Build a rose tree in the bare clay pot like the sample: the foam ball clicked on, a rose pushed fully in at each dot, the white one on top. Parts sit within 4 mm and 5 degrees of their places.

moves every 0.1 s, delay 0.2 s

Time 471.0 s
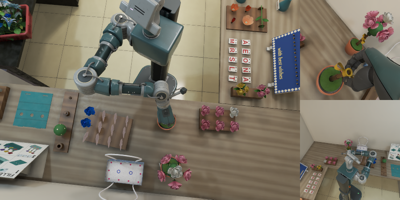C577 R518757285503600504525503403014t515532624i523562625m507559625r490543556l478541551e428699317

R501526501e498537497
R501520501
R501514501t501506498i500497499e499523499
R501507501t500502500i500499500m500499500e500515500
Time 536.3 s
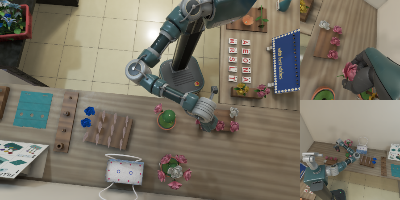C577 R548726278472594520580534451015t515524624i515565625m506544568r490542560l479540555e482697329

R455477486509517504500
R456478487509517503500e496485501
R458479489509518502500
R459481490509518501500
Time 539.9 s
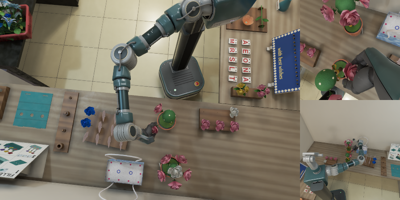C577 R503738271552562559508566425014t515526624i515564625m506544567r490541560l479540555e467694344

R507502507
R507500505
R505499504
hold
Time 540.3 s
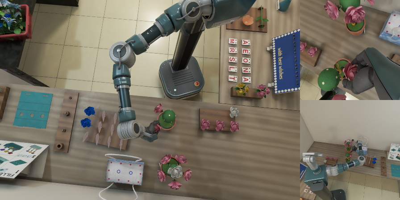C577 R505739273552562559508566425014t515526624i515564625m506544567r490541560l479540555e466693346

hold
hold
R499501501500501500500
R497503501500502500500
R499502502
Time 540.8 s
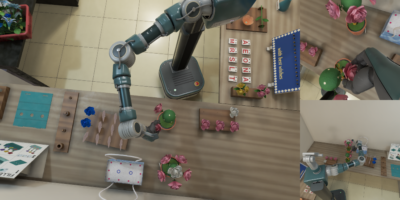C577 R505739273552562559508566425014t515526624i515564625m506544567r490541560l479540555e466693346

R503500504
R506499505
R506499505
R505500505
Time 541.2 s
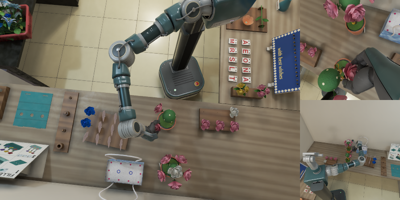C577 R505740274553561558507566425014t515526624i515564625m506544567r490541560l479540555e465693347

R505501505
R504501504
Ri500495499
hold
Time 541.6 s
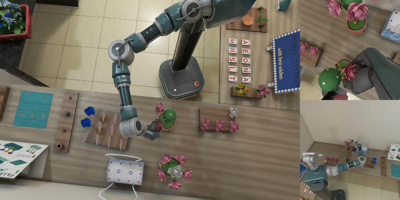C577 R506740275553562558506566425013t515526624i515564625m506544567r490541560l479540555e465693348

Rr500500499l500500499
Ri501496499
hold
Rt500504500m500499500
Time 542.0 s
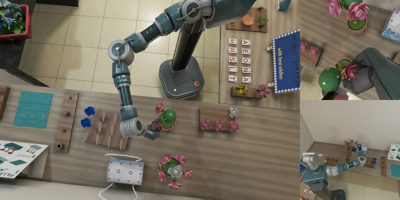C577 R507740275553561558507566425013t515526624i516564625m506544567r490541560l478540554e465693348

hold
R499499500
R497500498t500504499
R495500496
R494500496
R493498496
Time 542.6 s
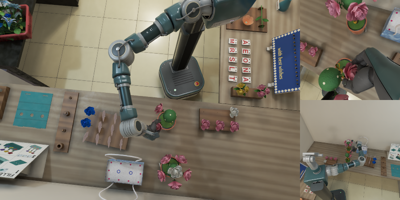C577 R505741274553561558507566425013t515526624i516564625m506544567r490541560l478540554e466693347

R494497496
R495496496
R497496498
R499495501
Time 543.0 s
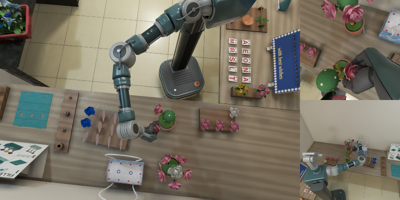C577 R503740271553561558507566425012t515526624i516563625m506543567r490541560l478540554e467694345

R501494504
hold
hold
hold
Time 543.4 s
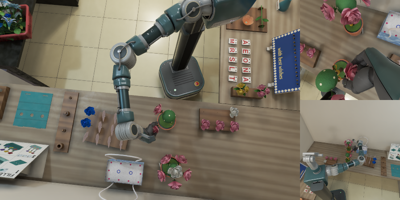C577 R502738272553561558507566425012t515526624i516563625m506543567r490541560l478540554e467693345

R506501500500495501500
R511502499500490501500
R511502499
R506501501500496500500
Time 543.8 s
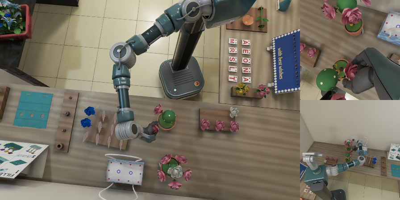C577 R503739272550562560509566425012t515526624i516563625m506543566r490541560l478540554e468695343

R503499505
R504499506t501503500i500497500
Rm500501501l500500501
R502499502r500500501
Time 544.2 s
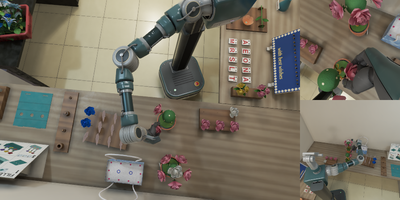C577 R506739272547562563514566426012t515526624i516563625m506543567r490541560l478540554e469695342

Rt500506499i500494499
Rl501500500
R501499502t500505499i500495499
R500499502
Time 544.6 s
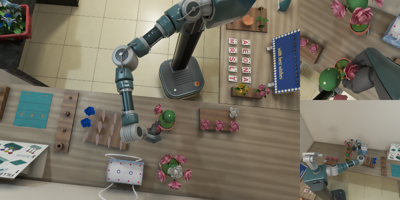C577 R506739272547562563514566426012t515526624i515563626m507544567r490541560l479540555e469695342

R497500500501500500500
hold
R501500502
R505499505t501506499
R506498506i501495499
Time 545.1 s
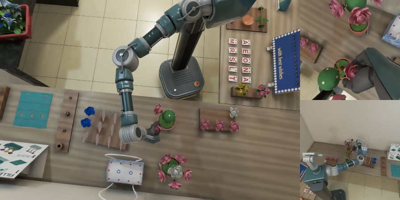C577 R505739272547561564514567427012t515526624i515563626m507544567r490541560l479540555e469695342

R506499506t500505499r500500499
R505501506
R504501505
Ri500496499
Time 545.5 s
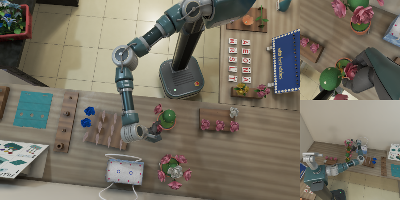C577 R507739274547561564514567427012t515527624i516563626m507544567r490541560l479540555e468695343

Ri500495499
hold
hold
hold
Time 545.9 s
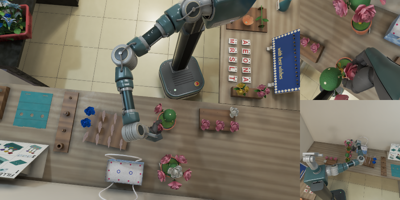C577 R507740274547561564514567427012t515526624i515563626m507544567r490541560l479540554e468695343

hold
R500500500
R498500498
R495500497
R494500496t500507499i501494498m500499500l500500499
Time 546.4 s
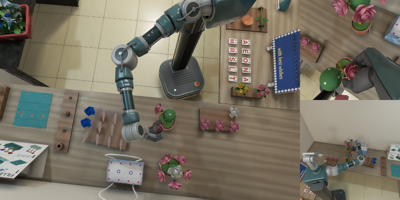C577 R507740273547561564514567427012t515526624i515563626m507544567r490541560l479540554e469695343

R494499495t500506499i501495498
R495497495
R495496496
R496496498
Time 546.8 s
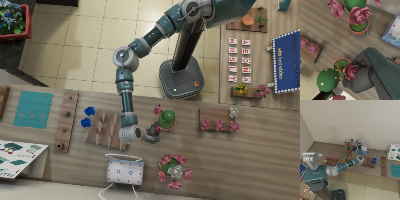C577 R504740271547561564514567427012t515526624i516562625m507544566r490541560l479540554e470696341

R499499501
R502502504
hold
hold
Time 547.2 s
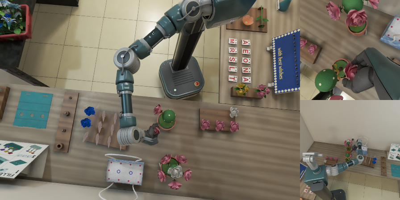C577 R503740270547561564514567427011t515527624i516562625m507544566r490541560l479540554e471696340

R501499502
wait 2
R504500504500498501500
R506500507499496502500
R507500507
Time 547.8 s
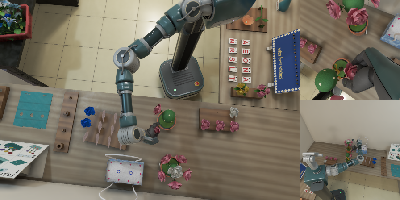C577 R504740271546561564514567427011t515527624i516562625m507544566r490541560l479540554e470696340

R504500505
R504500504
R505500504
hold
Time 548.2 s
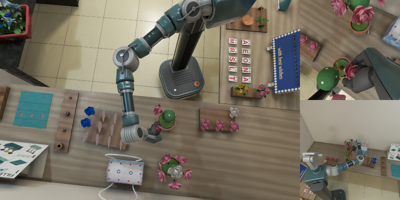C577 R506740273543562565515566427011t515527624i516562625m507544566r490541560l479540554e470696341

hold
hold
R500499501
R499499502
R502499503
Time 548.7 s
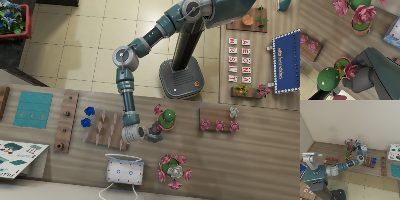C577 R506740273543562565515566427011t515527624i516562625m507544566r490541560l479540554e469696342

R505499505
R506500505
R505501505
hold
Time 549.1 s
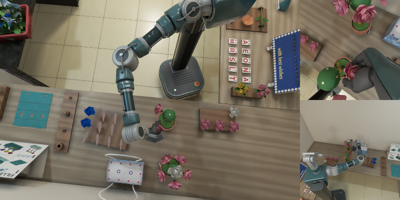C577 R507740274543562565515566427010t515527624i516562625m507543566r490541560l479540554e469696342

R502500504
hold
hold
hold
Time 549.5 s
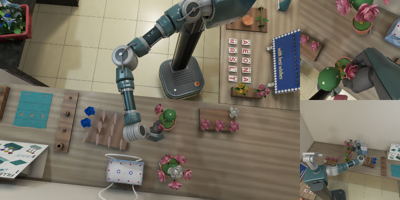C577 R508741274543562565515566427010t515527624i516562625m507543566r490541560l479540554e468696343

R504499502500497501500
R506499502500495503500
R507500503500495503500
R506501506
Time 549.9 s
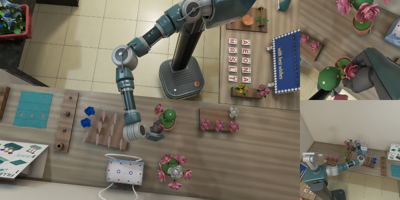C577 R508741274540563566516567427011t515527624i516562625m507543566r490541560l479540554e469696342

R506502508t500506499i501494499m500501500
R505503508t500507498m500501499r500501499l500501499
R506502506i501493498r500501498
R505502505t500508498
